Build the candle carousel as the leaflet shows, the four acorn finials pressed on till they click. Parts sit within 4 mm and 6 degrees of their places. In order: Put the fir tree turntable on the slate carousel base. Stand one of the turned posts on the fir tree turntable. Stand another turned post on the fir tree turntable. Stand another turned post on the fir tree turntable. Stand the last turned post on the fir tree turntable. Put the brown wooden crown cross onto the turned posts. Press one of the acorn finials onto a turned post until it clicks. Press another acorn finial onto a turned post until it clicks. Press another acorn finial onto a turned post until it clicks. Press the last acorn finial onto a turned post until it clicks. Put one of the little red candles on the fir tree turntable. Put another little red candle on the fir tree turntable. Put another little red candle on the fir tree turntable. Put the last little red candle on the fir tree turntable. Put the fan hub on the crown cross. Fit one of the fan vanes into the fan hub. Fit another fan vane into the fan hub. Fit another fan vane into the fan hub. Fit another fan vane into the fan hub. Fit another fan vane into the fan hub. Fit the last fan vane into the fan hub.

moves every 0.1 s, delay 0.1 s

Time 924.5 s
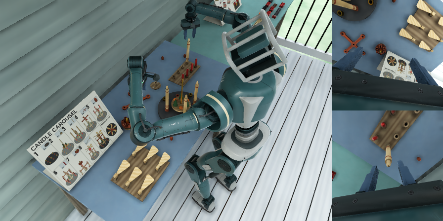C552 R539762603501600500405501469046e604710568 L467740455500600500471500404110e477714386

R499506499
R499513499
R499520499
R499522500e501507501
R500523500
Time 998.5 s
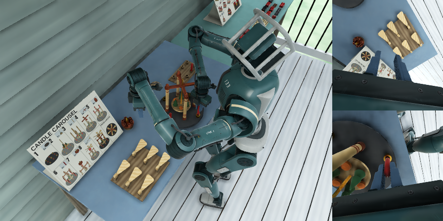C552 R547796481501600500574500432013e541720553 L472731423500600501505501400032e513701366

R500508500
R500509500
R500509500
R500509500
hold
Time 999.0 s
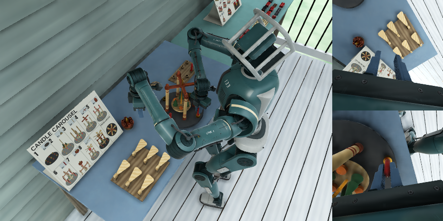C552 R547801481501600500574500433013e540724552 L472731423500600501505501400032e513701366

R500502500
hold
hold
R500501500500500500515
hold
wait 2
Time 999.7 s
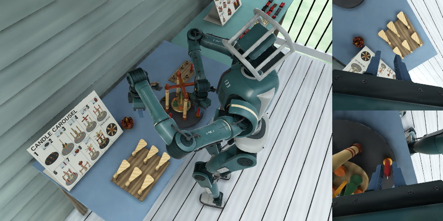C552 R548801481501600500574500433028e540724552 L472731423500600501505501400032e513701366

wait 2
R500496500
R500488500
R500481500
R500476500
R501474500500500500512
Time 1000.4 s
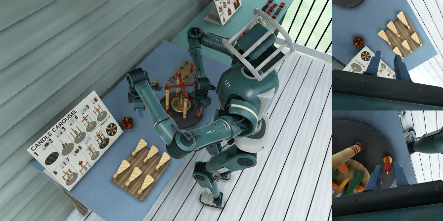C552 R547796481501600500574500432028e541720553 L472731423500600501505501400032e513701366

R504476498
R506471500
R507459504500499500500e508474506
R505448510e515468514
R502442516500498499500e522468520
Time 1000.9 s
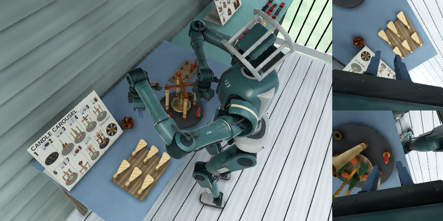C552 R550777482500600500574500433040e545708556 L472730423500600501505501400032e513700365

R500440521
R499438522500498500500
R499438523
R498439525501498499500
R497443531501498499500
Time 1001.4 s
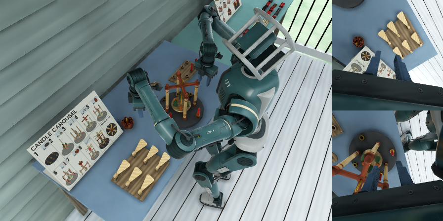C552 R550745493500600500576500435040e560695568 L472731423500600501505501400032e513701365

R496448539500497499500
R496460549500496500500e540495526
R496475558501496500500e549497529
R496491563501496500500e551507530
R495506564500496499500e549516527
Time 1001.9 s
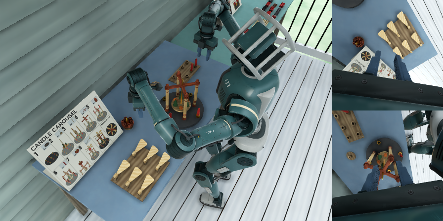C552 R548724517500600500580500440040e582694582 L472731423500600501505501400032e513700365

R495519564500495499500e545525524
R495527562501495500500e540531521
R496531560501496500500
R496533560501496500500
R496536558501496500500
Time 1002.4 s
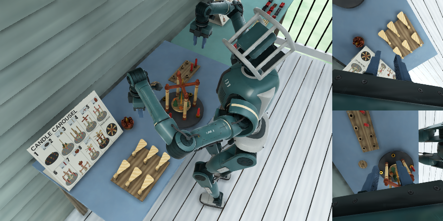C552 R546735549501600499585498447040e602710592 L472731423500600501505501400032e513701365

R496540555501496500500
R496546549501497500500
R497553543501497500500
R498559534
R499563525501498500500
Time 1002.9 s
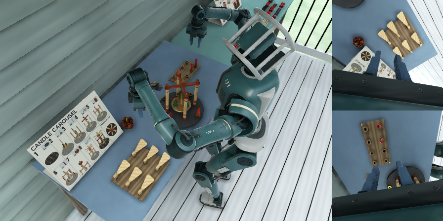C552 R544759574501600499588498453040e615721594 L472731423500600501505501400032e513701365

R499563515
R500558508
R501548503
R501535501
R500522500
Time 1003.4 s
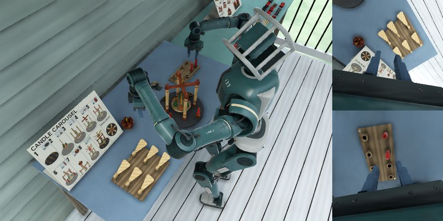C552 R544787580501600499589498454040e617726594 L472731423500600501505501400032e513701365

R500512500
R500506500
hold
hold
hold
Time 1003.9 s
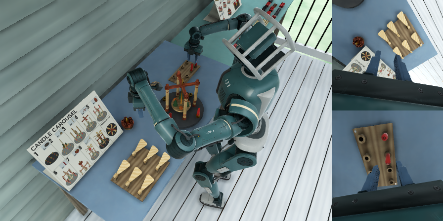C552 R544792580501600500589499454040e617727594 L472731423500600501505501400032e513701365

R500505499
R500511499
R500517499
R500520500
R500520500e496501501
R500518500500500500488e496498501
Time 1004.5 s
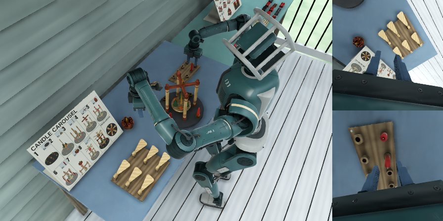C552 R544800579501600500589499454040e615728594 L472731423500600501505501400032e513701365

R500513500e497500500
R500509500500500500463
R500505500
hold
hold
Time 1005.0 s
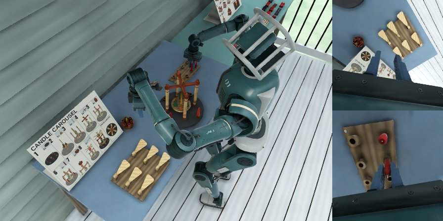C552 R544805579501600500589499454014e614728594 L472731423500600501505501400032e513701365

R500499500
R500494500
R499487499
R494483496
R486484491
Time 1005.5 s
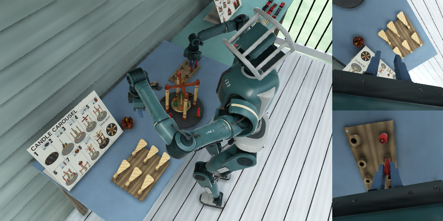C552 R544801579501600500589499454013e614727594 L472731423500600501505501400032e513701365

R471488482
R458493473
R450496465
R449496460e440498489
R452496456
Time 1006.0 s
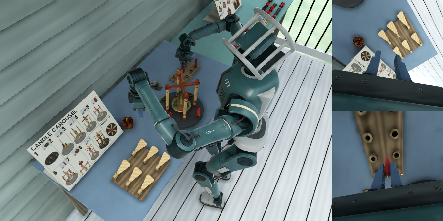C552 R525797566502600500589498454013e589727592 L472731424500600501505501400032e513701365

R455495454
R459496450500500501500
R462496447
R467496443e455498470
R473496442e458498467
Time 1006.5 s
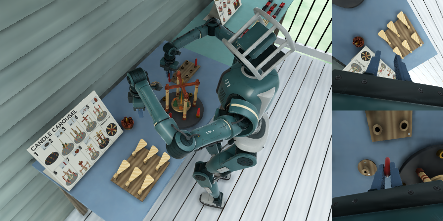C552 R502794540501600500589499454013e562727578 L472731424500600501505500400032e513701365

R482497445e465498469
R490499451
R499501464
R505502476
R507503487
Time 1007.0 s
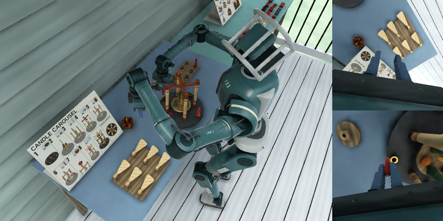C552 R496794516501600500589499454013e549728566 L472731423500600501505501400032e513701366

R505502494
hold
R501500500
hold
hold
R500503500
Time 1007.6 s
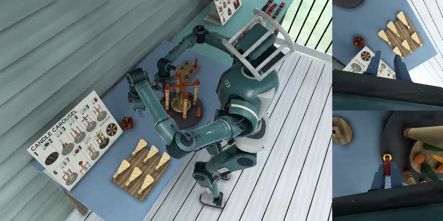C552 R498794513501600500589499454013e549728566 L472731423500600501505501400032e513701366

R500507500
R500508500
R500508500
R500508500
R500509500
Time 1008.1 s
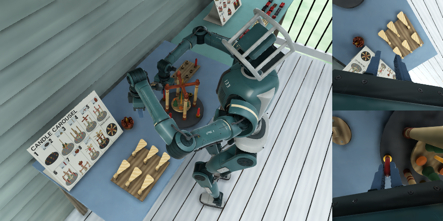C552 R498798513501600500589499454013e549730565 L472731423500600501505501400032e513701366

R500509500
R500508500
R500505500
hold
R500501500
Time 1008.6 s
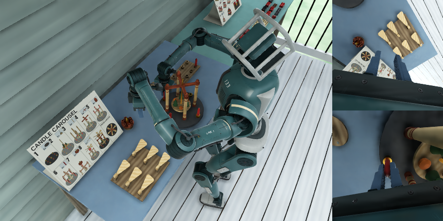C552 R498801513501600500589499454013e549732565 L472731423500600501505501400032e513701366

hold
R500501500500500501515
hold
R500500500500500500500
R500500500
R500499500
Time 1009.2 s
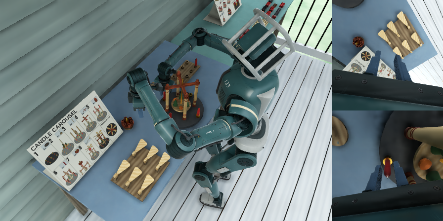C552 R498802513500600500589500454028e549732565 L472731423500600501505501400032e513701366

R500493500
R500484500
R500478500
R499475501500500500512e500484501
R497476502
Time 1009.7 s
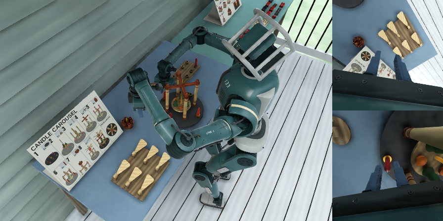C552 R498795513500600500589500454028e549727566 L472731423500600501505501400032e513701366

R495478506
R492476516500504499500
R491472527500509500500
R502476539500516500500
R517483549500523500500
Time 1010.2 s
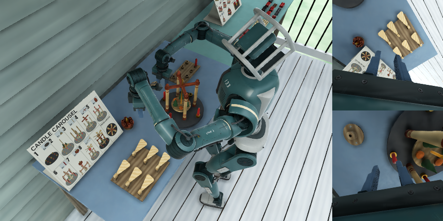C552 R495781521500600500584500446040e554721571 L472731423500600501505501400032e513701366

R530493552500528500500e541495535
R537502551500529500500e548498535
R540507548500529500500e550503531
R542509547500529499500e553505527
R542510547500529499500e554504522
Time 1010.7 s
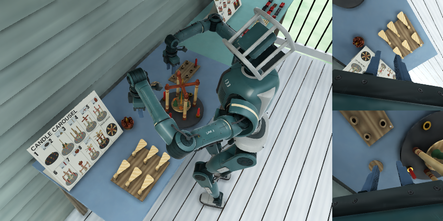C552 R512780548500600500547500412040e579721588 L472731423500600501505501400032e513701365

R542510547500529499500
R542509547500529500500
R543510547500529500500
R542510547500529499500
R541510546500528499500
